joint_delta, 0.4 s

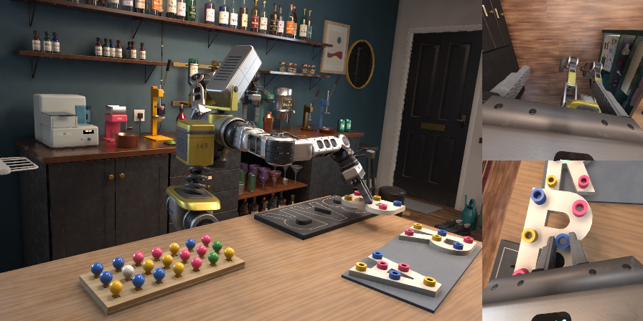R joints 84 102 -84 120 -122 78 72, 366 -539 101, 37 -44 -82, -77 -64 0, 24. L joints -16 126 48 115 -47 98 -132, 313 254 284, 0 0 -100, 0 -100 0, 110. Torso joints 372. Base. Camera -626 -1509 473, 45 87 -20, 89 -44 6

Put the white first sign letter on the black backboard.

R484349530576476649694488 L500499500500500500500500 B500500500
